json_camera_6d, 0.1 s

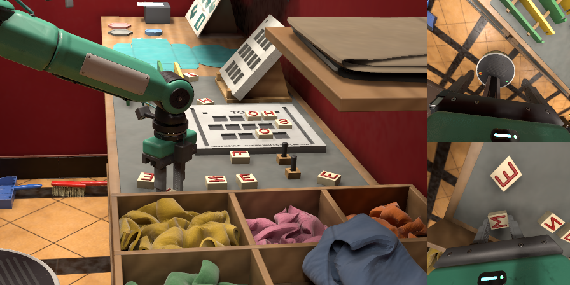R -89 98 1395, -3 93 37, 62 -27 74, 41. L -431 -397 1927, -4 93 36, 64 30 -71, 110. Base. Camera 636, 4 -93 -37
{"right": {"position": [-0.089, 0.098, 1.395], "rotation": [-0.786, -0.251, 0.565, 0.617, -0.268, 0.740], "gripper": 0.041}, "left": {"position": [-0.431, -0.397, 1.927], "rotation": [0.770, -0.200, 0.606, 0.636, 0.305, -0.709], "gripper": 0.110}, "base": [0.000, 0.000, 0.000]}

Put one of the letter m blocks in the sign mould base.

{"right": {"position": [-0.089, 0.099, 1.395], "rotation": [-0.786, -0.252, 0.564, 0.617, -0.267, 0.740], "gripper": 0.031}, "left": {"position": [-0.430, -0.397, 1.927], "rotation": [0.770, -0.200, 0.606, 0.637, 0.305, -0.708], "gripper": 0.110}, "base": [0.000, 0.000, 0.000]}
